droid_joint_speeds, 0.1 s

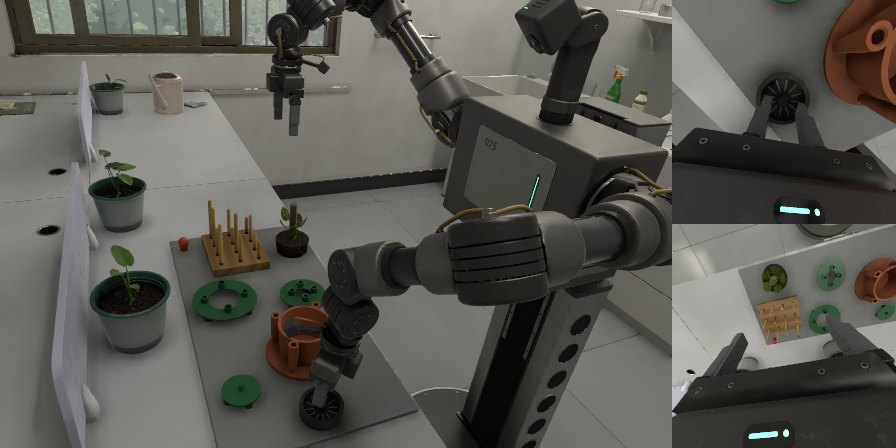R joints -25 139 34 105 -75 41 136, 455 -413 399, 0 0 -100, 0 100 0, 110. L joints 100 13 -126 97 -49 1 128, 539 108 69, 10 -10 -99, -71 -71 0, 34. Torso joints 698. Base. Camera 814 666 773, -38 -78 -49, -92 39 8

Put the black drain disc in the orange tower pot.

[0.00, 0.01, 0.00, 0.00, 0.00, 0.00, 0.00, 0.00, -0.10, 0.01, 0.04, -0.05, -0.03, -0.06, -0.06, 0.69, -0.001, 0.000, 0.000, 0.00]
